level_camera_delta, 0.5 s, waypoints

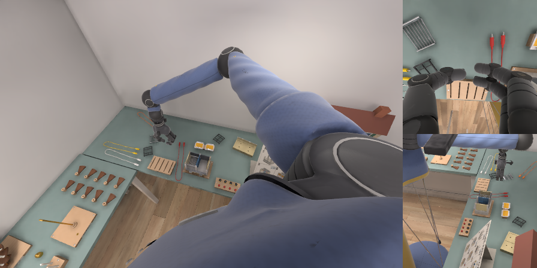R -247 836 569, 4 100 -5, 98 -5 -21, 14, tips 0 -19 158, 15 18 160, -15 17 160. Base. Camera 935, 0 80 61, 100 0 0

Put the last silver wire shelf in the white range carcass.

R430526564497566495499t500500500i500500500m500500500 B500500500
